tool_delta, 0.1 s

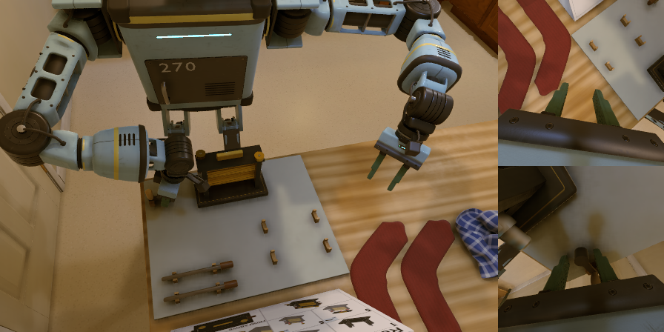R -195 839 511, -27 96 4, -12 1 -99, 43. L 364 693 482, -26 91 -33, -80 0 61, 44. Base. Camera 872, 4 80 60, 100 -4 0

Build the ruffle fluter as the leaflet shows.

R501500507500500500500 L500500500
